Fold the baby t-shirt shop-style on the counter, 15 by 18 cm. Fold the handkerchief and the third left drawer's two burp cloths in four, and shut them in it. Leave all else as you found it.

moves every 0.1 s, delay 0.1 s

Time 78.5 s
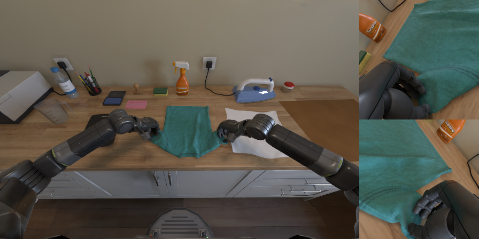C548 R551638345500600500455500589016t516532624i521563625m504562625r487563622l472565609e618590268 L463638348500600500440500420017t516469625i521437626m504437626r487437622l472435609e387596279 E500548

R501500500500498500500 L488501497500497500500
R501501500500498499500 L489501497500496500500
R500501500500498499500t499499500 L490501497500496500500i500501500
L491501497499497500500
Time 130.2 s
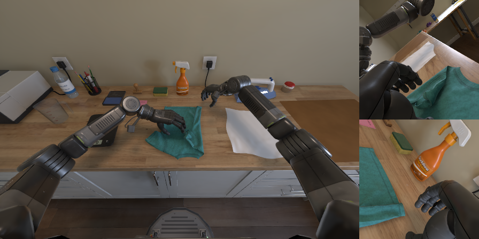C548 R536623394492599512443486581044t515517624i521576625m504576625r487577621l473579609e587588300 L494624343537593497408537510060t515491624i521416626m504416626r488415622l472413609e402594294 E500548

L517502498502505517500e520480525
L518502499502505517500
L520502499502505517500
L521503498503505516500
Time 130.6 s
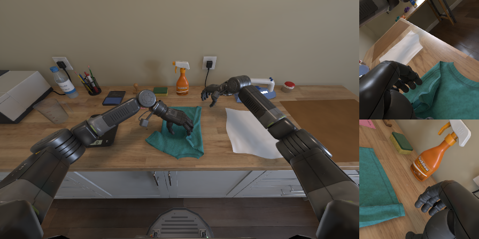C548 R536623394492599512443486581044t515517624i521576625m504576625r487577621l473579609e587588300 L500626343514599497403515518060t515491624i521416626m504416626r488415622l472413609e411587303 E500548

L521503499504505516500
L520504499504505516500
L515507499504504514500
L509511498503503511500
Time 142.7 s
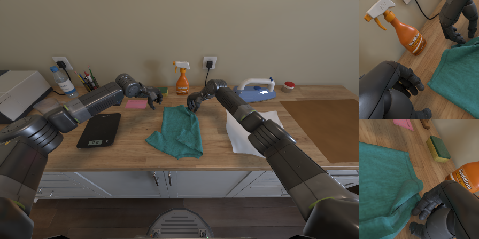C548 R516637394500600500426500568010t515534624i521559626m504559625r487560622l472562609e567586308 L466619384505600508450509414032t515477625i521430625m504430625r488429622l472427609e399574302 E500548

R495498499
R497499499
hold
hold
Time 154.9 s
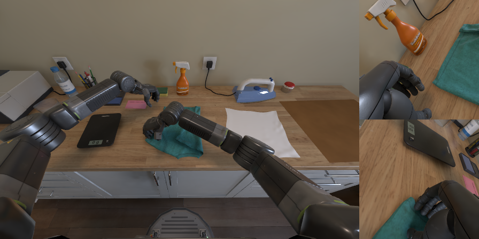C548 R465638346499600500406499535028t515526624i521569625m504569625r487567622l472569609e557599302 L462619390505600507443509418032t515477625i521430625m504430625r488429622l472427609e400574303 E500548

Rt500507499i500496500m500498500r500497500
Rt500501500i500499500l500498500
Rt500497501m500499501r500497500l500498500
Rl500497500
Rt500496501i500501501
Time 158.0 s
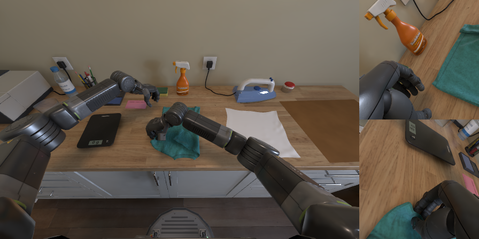C548 R469638344499600500406499534000t516543622i521558625m504556624r487553622l472555609e560600301 L462619390505600507443509418032t515477625i521430625m504430625r488429622l472427609e400574303 E500548

R506483498501497504500
R507481498501496505500
R509481499502495506500
R509483499502495506500
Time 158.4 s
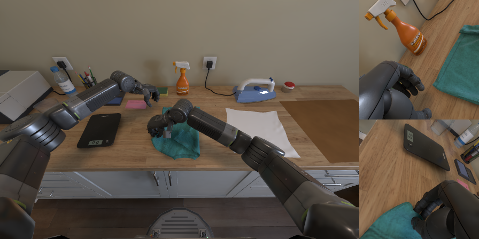C548 R471631344492600502405491529000t516543622i521558625m504556624r487552622l472555609e565599301 L462619390505600507443509418032t515477625i521430625m504430625r488429622l472427609e400574303 E500548

R510485499501495506500
R511486499501495506500
R512488500501495506500
R512490499501496505500
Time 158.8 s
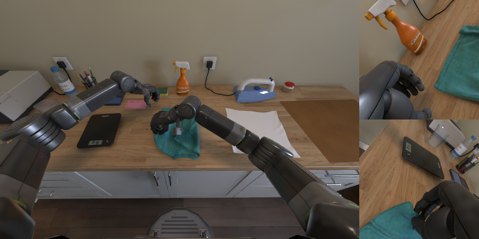C548 R474626344483599504404483522000t516543622i521558625m504556625r487552622l472555609e571599300 L462619390505600507443509418032t515477625i521430625m504430625r488429622l472427609e400574303 E500548

R510493499501496504500
R508495499501497503500
R506497500500498502500
hold
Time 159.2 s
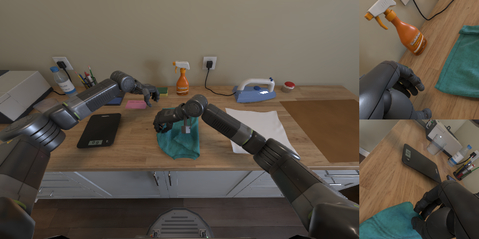C548 R477624345479598504404479517000t516543622i521558625m504556625r487552622l472555609e574599299 L462619390505600507443509418032t515477625i521430625m504430625r488429622l472427609e400574303 E500548

R501499499
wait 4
R500499499
hold
hold
hold
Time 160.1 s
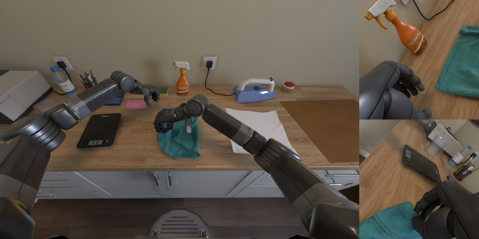C548 R477624344479598503404479517000t516543622i521558625m504556625r487552622l472555609e574599299 L462619390505600507443509418032t515477625i521430625m504430625r488429622l472427609e400574303 E500548

R502499499501499501500
R504499499501499503500
R507499499501498504500
R509500499501497505500
R510500499500496506500
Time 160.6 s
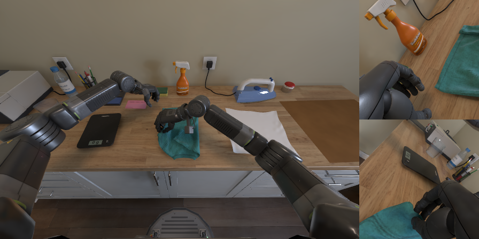C548 R479624345475597504404475515000t516543622i521558625m504556625r487552622l472555609e576601297 L462619390505600507443509418032t515477625i521430625m504430625r488429622l472427609e400574303 E500548

R510501499500496507500
R510501499501496507500t501513495
R511501499501496507500
R511501499501495507500l501499500
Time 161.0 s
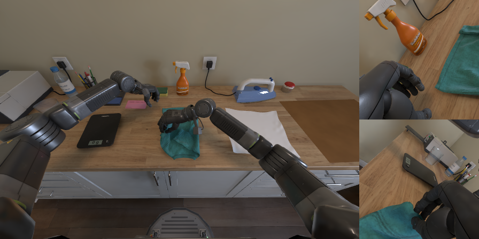C548 R482625344466594503407466509000t516543622i521558625m504556625r487552622l472555609e579603293 L462619390505600507443509418032t515477625i521430625m504430625r488429622l472427609e400574303 E500548

R510501499501495507500t501513494m501495498
R510502499501496507500i500488496
R511503499500496507500
R511503500500496507500
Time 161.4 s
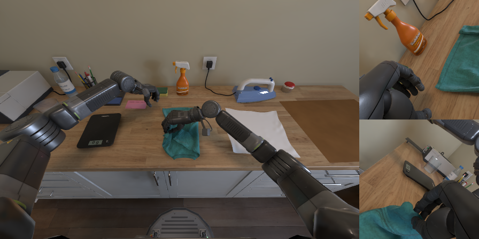C548 R486625344457590502410457503000t517543622i521558625m504556625r487552622l473554609e581606290 L462619390505600507443509418032t515477625i521430625m504430625r488429622l472427609e400574303 E500548

R511504500500495507500
R510504499500495507500r500499500
R510505499500496507500
R510505499500496507500
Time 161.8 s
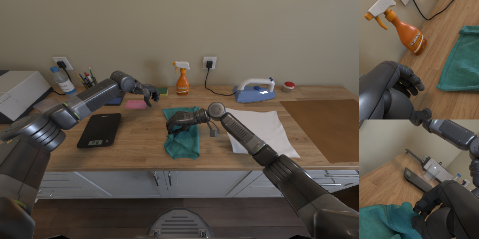C548 R490627345448585499415448497000t517543622i522558626m504556625r487552622l473554609e581609287 L462619390505600507443509418032t515477625i521430625m504430625r488429622l472427609e400574303 E500548

R510505500499496507500
R509506499499495507500
R508507500500495507500
R508507500500496506500
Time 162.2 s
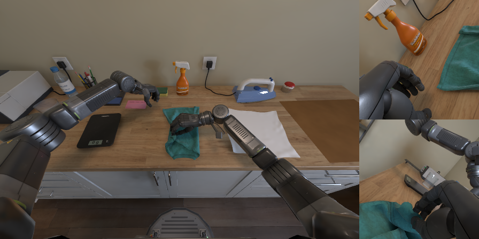C548 R493629345440580495421439493000t517543622i522558626m504556625r487552622l473554609e579611286 L462619390505600507443509418032t515477625i521430625m504430625r488429622l472427609e400574303 E500548

R507506499499497505500
R506505499499498504500
R504503499500498504500
R502501499
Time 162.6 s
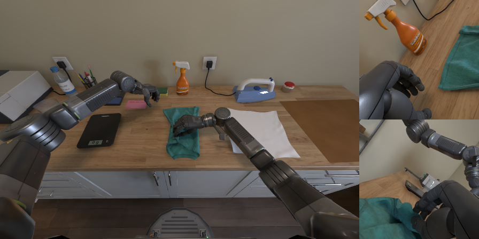C548 R495632345435575492426434490000t517544622i522558626m504556625r487552622l473554609e577612285 L462619390505600507443509418032t515477625i521430625m504430625r488429622l472427609e400574303 E500548

hold
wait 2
R501499499
L503500498500502500500t500505500i500495500m500495500r500495500l500495500
L507502496500504500500t500506500i500494500m500494500r500494500l500494500
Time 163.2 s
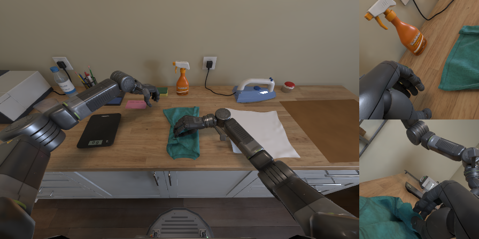C548 R496632345433574491427433489000t517544622i522558626m504556625r487552622l473554609e577612285 L462619390505600507443509418032t515477625i521430625m504430625r488429622l472427609e400574303 E500548

L513505493501506499500
L518508491502508499500
L522510490502510499500m500499500
L523511489502512498500
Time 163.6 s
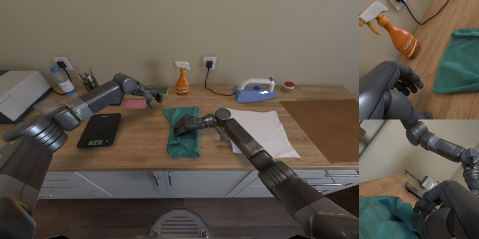C548 R496632345434574491427433489000t517544622i522558626m504556625r487552622l473554609e577612285 L467622387507599508436510424043t515482625i521424625m504424625r488423622l472421609e402577303 E500548

L522512489502513498500
L518512490502513498500
L516511491502513498500
L513510491502512498500
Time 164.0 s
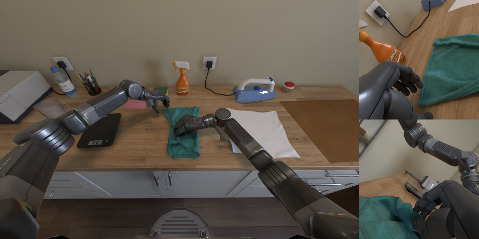C548 R496632345434574491427433489000t517544622i522558626m504556625r487552622l473554609e577612285 L475627384511599509423514437044t515483625i521424625m504424625r488423622l472421609e405581303 E500548

L510508493502510498500
L507506494501507498500
L504503496500504499500
L501501498500502500500
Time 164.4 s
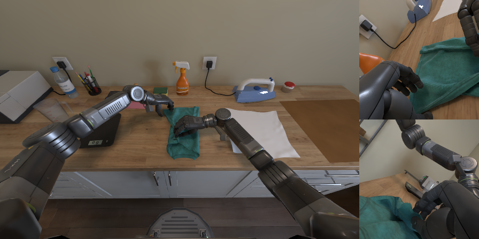C548 R496632345434574491427433489000t517544622i522558626m504556625r487552622l473554609e577612285 L479630381515599509417517448044t515483625i521424625m504424625r488423622l472421609e407584303 E500548

hold
L500499499
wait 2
L500500501
L500502503
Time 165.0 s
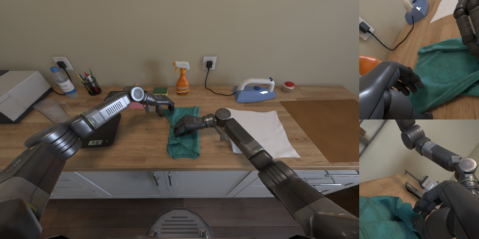C548 R496632345434574491427433489000t517544622i522558626m504556625r487552622l473554609e577612285 L479631381515599509416517449044t515483625i521424625m504424625r488423622l472421609e407584303 E500548

L500505504
L501507504500499500500
L502508503
L502509502
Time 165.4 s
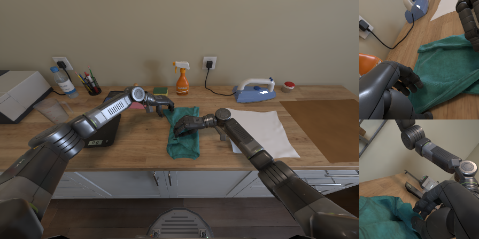C548 R496632345434574491427433489000t517544622i522558626m504556625r487552622l473554609e577612285 L479633383515599509416517448044t515483625i521424625m504424625r488423622l472421609e410585303 E500548

L502508501
L502506500
hold
hold
